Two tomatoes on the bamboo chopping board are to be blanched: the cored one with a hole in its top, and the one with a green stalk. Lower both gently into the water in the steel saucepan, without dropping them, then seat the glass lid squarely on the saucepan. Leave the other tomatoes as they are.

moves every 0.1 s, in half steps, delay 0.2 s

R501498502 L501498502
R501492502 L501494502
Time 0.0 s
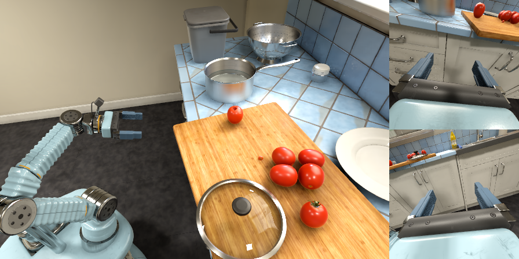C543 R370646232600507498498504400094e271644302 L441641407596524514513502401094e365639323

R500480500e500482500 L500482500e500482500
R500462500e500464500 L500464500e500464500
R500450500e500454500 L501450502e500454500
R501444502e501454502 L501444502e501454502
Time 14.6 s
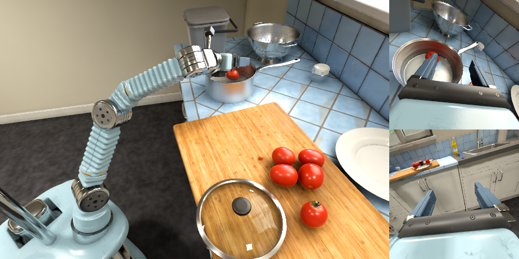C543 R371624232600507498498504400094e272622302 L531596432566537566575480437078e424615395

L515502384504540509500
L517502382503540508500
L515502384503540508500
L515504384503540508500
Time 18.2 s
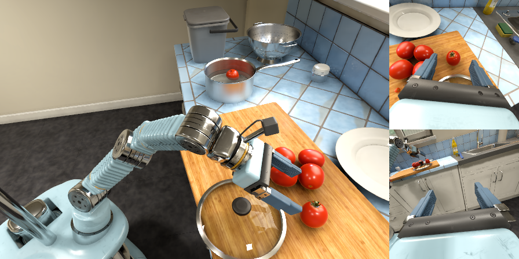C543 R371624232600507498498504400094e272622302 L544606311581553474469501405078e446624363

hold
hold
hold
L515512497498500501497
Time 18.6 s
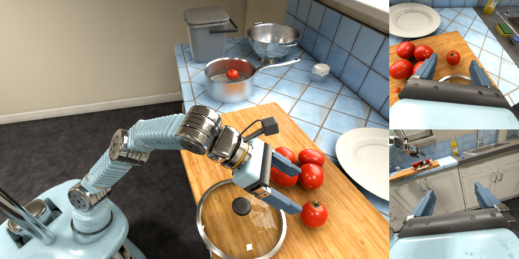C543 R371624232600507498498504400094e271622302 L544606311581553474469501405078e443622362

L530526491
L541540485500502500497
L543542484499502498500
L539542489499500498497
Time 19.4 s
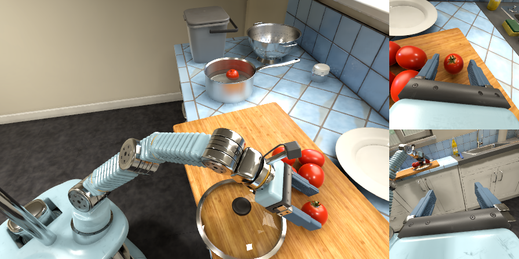C543 R371624232600507498498504400094e271622302 L555619307580553473468500405066e450629359

L508512497
L504506499500500500497
hold
L498496501499500498497
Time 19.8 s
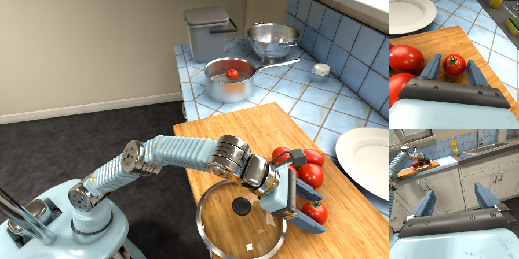C543 R371624232600507498498504400094e271622302 L558623306580553473468500405060e451631358

hold
L498496501500500500497
hold
L497498500500500500497
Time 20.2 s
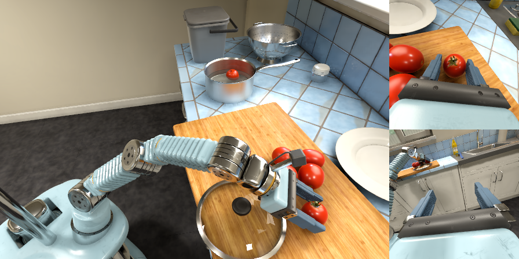C543 R371624232600507498498504400094e271622302 L558623307581553473468500405054e452631359

L498496501
L498496501500500500497
hold
L498496501500500500497
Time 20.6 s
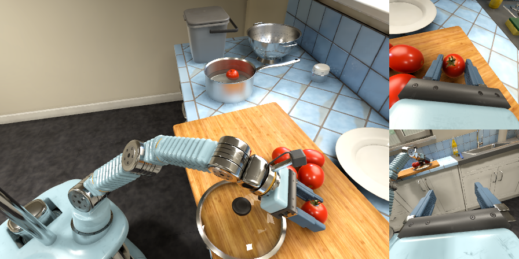C543 R371624232600507498498504400094e271622302 L558623306580553473468500405050e452631359

L496490505
L492474516500498497500
L484452529500498493500
L478432545499496491500
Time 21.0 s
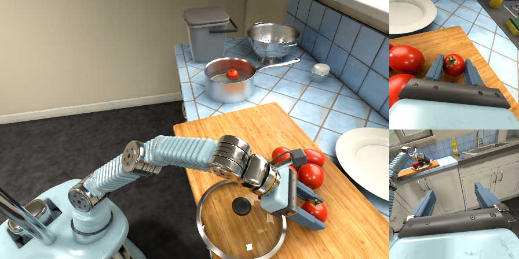C543 R371624232600507498498504400094e271622302 L558622307580553473468500405049e452631358

L473418559500496490500
L469418571501496492500
L469430584503494493500
L469450598504492495500
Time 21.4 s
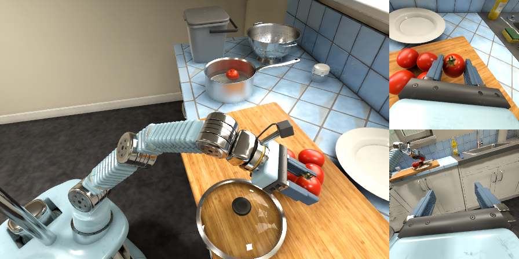C543 R371624232600507498498504400094e271622302 L554608317584548475471502404049e448626363

L470468607506490498500
L471480611507490500500
L474488612506490501500
L472492613506490501500
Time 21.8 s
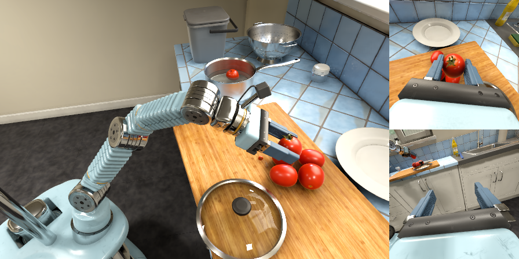C543 R371624232600507498498504400094e271622302 L548600337587546482477505403049e440620375

L473494615507490503500
L473492615507490503500
L475492613507490500500
L476492615507490500500
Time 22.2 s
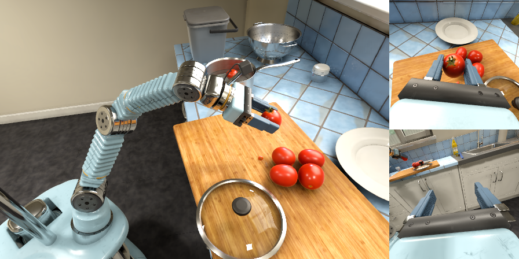C543 R371624232600507498498504400094e272622302 L543599360587548490483510402049e430615386

L477492617507490500500
L479494616507490500500
L479494616507490500500
L481492614506490498500
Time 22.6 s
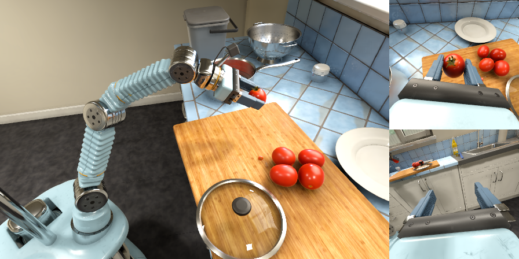C543 R371624232600507498498504400094e272622302 L539598383588548498490514402049e420611390

L482492609506490498500
L485494589506492498500
L488496573506492498500
L491496563503494498500
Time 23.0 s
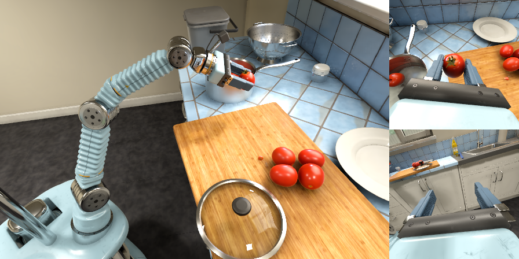C543 R371624232600507498498504400094e272622302 L536597406588547506497519402049e416610392

L489494574503492498500
L485496596505492497500
L483494608508490497500e506522547
L483494610508490497500e513532557
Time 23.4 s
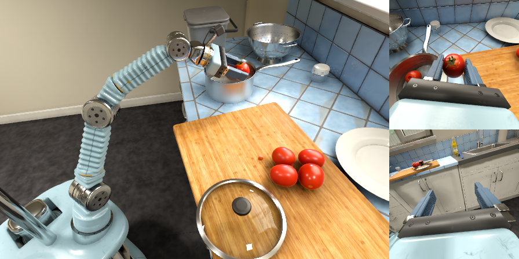C543 R371624232600507498498504400094e272622302 L534597421588546511502521402049e417611395

L486494598505490497500e518534553
L488496580505492497500e519532540
L493494549e516522523
L496496522
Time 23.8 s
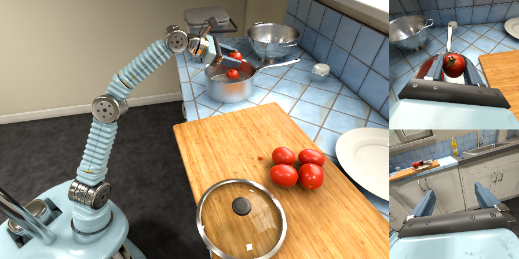C543 R371624232600507498498504400094e272622302 L531597442588543519508525404049e419617405

hold
hold
hold
hold
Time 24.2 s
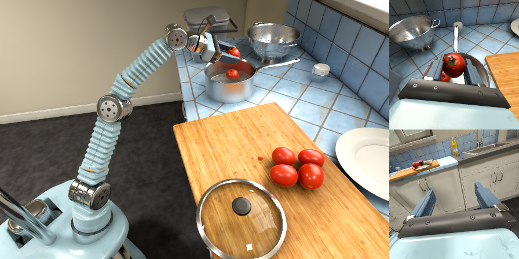C543 R371624232600507498498504400094e272622302 L531597446588543520509526404049e421620408

hold
L498494497
L498494494
hold
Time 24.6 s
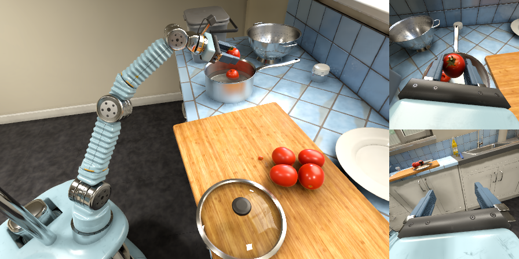C543 R371624232600507498498504400094e272622302 L531597446588543520509526404049e421620408

hold
L497496500
hold
L502500499502502499500
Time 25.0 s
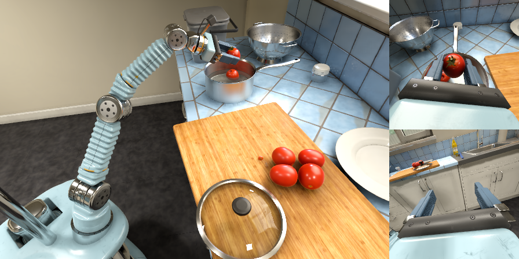C543 R371624232600507498498504400094e272622302 L531596446588543520509526404049e421619408

L510510500503508500500
L521524502506516501500e512524528
L531538502508524501500e522538538
L535544504510526500500e530544535
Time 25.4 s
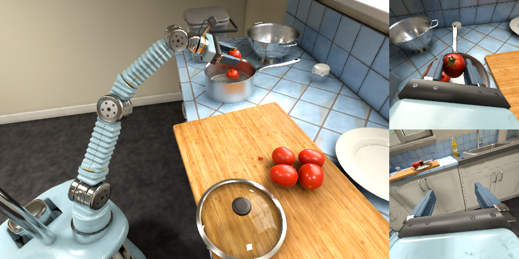C543 R370624232600507498498504400094e272622302 L533598446589543518506528404049e421620409

L537548503511526502500e542546524
L532548500508524504500e544540510
L523544498507516507500e540528504
L513542498506508513500e526518499
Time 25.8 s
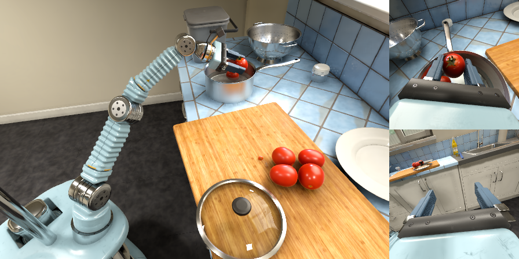C543 R371624232600507498498504400094e272622302 L540608447590543505488534407049e428628415

L504540499506500515500e517510496
L499540498506496518500e509504496
L493540497504494519500e504500495
L493534497503494518500e504498495
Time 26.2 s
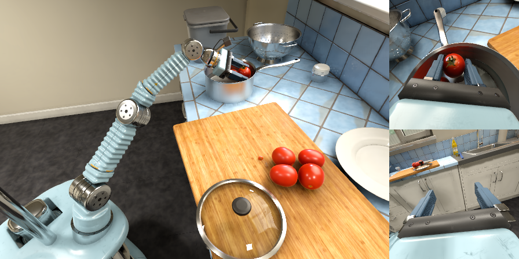C543 R371624232600507498498504400094e272622302 L543618447586551502481537409049e434632415

L494524499502494513500
L496514498503496508500
L497506500
L497502500500500500510
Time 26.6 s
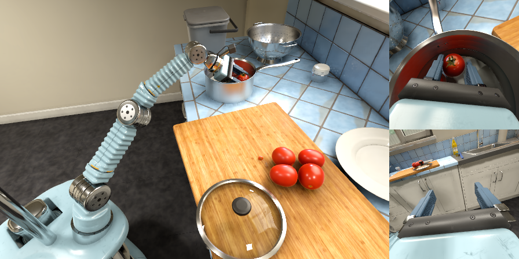C543 R371624232600507498498504400094e272622302 L542625447580560507480537409049e434632414

hold
hold
hold
hold
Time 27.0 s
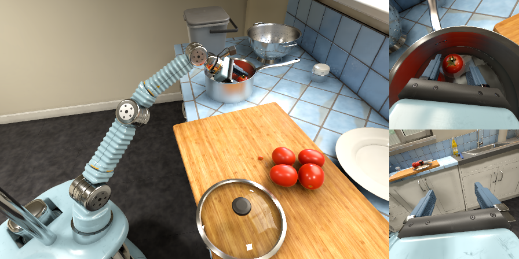C543 R371624232600507498498504400094e272622302 L542626447579560507480537409059e433632415

hold
hold
hold
hold
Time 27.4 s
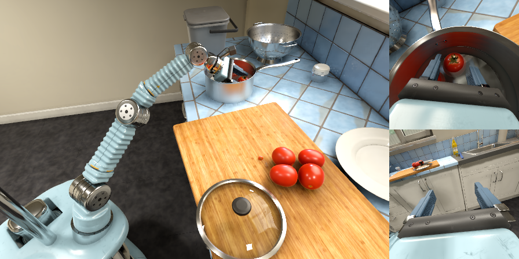C543 R371624232600507498498504400094e272622302 L542626447579560507480537409059e433632415

L497494500
hold
hold
hold
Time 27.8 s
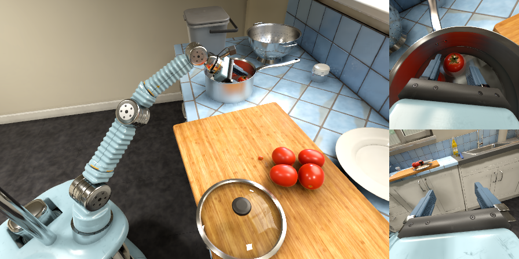C543 R371624232600507498498504400094e272622302 L542626447579560507480537409059e433632415

L499478498500504493500
L499458498497506485500
L500440500495508479500
L499432498494510475500
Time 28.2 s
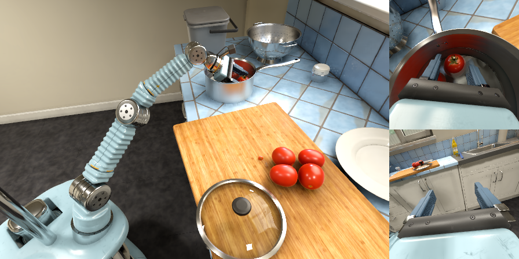C543 R371624232600507498498504400094e272622302 L542624447581558506480537409059e433632415

L493430497494506475500
L484430499495498479500
L470430499494486485500
L457434494491476491507
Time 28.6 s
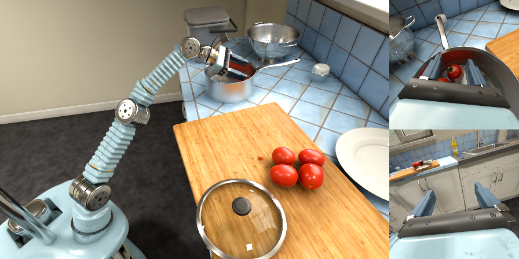C543 R371624232600507498498504400094e272622302 L541611447590544500482536409059e433632415

L446444472490472497500e413440488
L445458443488476501500e412442479
L455480419490486503500e428466495
L468494410491496501500e456502524
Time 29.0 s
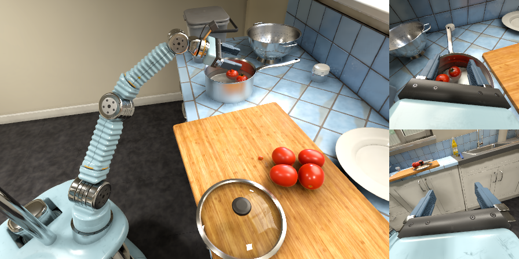C543 R371624232600507498498504400094e272622302 L533599443591540512499531405066e420623414

L473498406490502500500e475520540
L473498396490506500500e485522538
L473502386490508500500e495522531
L475504383492510499500e509524526
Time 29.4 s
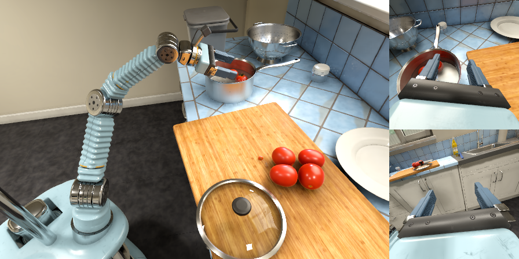C543 R371624232600507498498504400094e272622302 L526598424590541512501524403066e409620417

L475504385490510500500e522526521
L477504384490510500500e535526514
L477504381491510501500e545526508
L478506383491510501500e550522498
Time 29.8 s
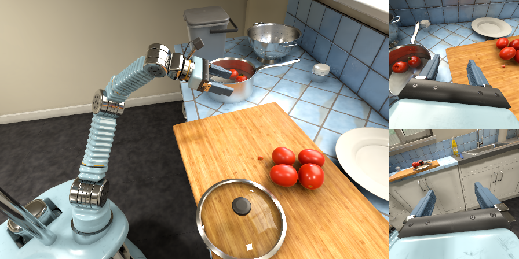C543 R371624232600507498498504400094e272622302 L521599401591541503495518402066e410625422

L475504383490510500500e538508488
L475504383490510500500e521492481
L475504383492510499500e510480473
L477504381493510500500e506474467
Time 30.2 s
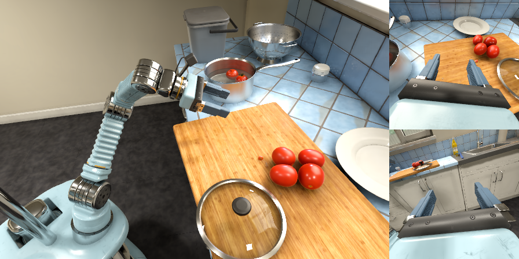C543 R371624232600507498498504400094e272622302 L516600377591541495489512401066e418629422

L475504383493508500500e504472460
L475504383493508500500e502468454
L475506383493508500500e498466452
L475506383493508500500e493464446
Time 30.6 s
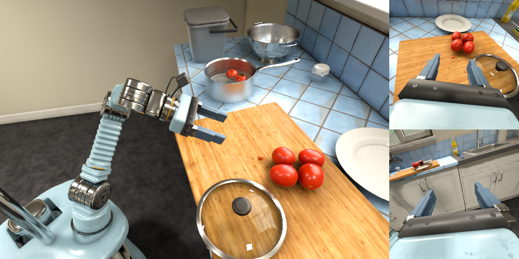C543 R371624232600507498498504400094e272622302 L511602352591540487483507402066e420624415

L474506384494506499500e489462439
L474508388494506499500e482460434
L478506400494506499500
L482504420
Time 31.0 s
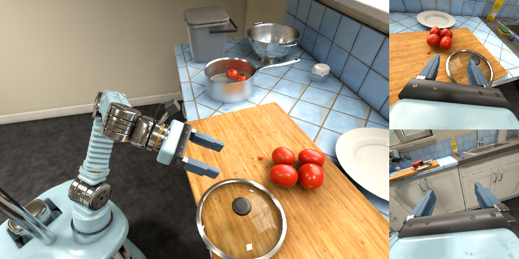C543 R371624232600507498498504400094e272622302 L506604329590539481479503402066e419616404

L488500445497504500500
L494498475
hold
hold
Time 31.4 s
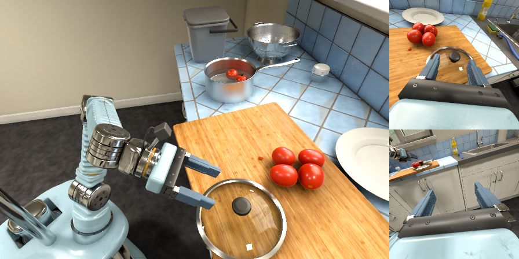C543 R370624232600507498498504400094e272622302 L503605314590539478476500403066e414610393

L498496501
L500498500
L515510497
L533524494500500500492
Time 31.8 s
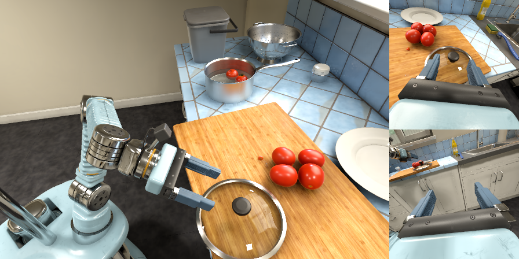C543 R370624232600507498498504400094e272622302 L503605313590538478476500403066e414609392

L547534491
L552536490
L549532490
L545526490
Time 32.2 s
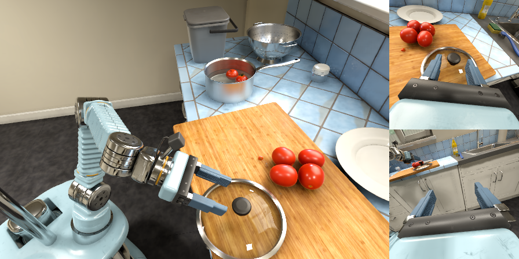C543 R370624232600507498498504400094e272622302 L510611312590539478476500403058e413608388

L534516493
L524508495
L512502499
hold
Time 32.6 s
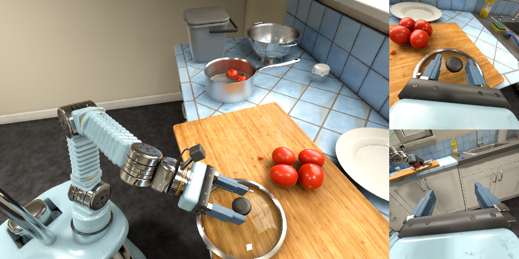C543 R371624232600507498498504400094e272622302 L519616310590539478476500403058e408604377

hold
L498498501500500500460
L498498501500500500460
L498496501500500500460
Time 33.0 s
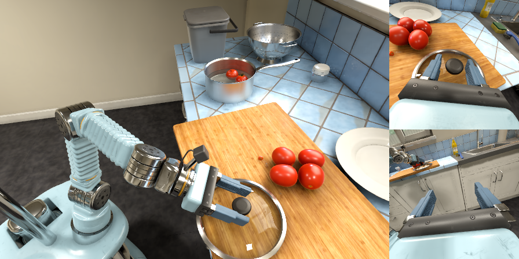C543 R370624232600507498498504400094e272622302 L520617309590539478476500403058e408604375

L500496503500500500460
hold
hold
hold
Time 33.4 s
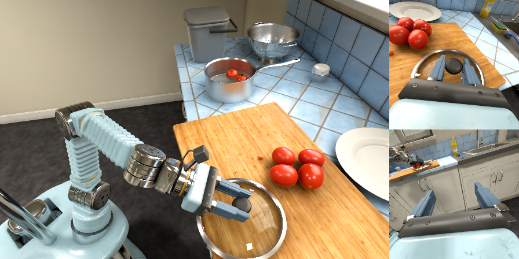C543 R371624232600507498498504400094e272622302 L520617309589539478476500403040e408604375

hold
hold
hold
hold
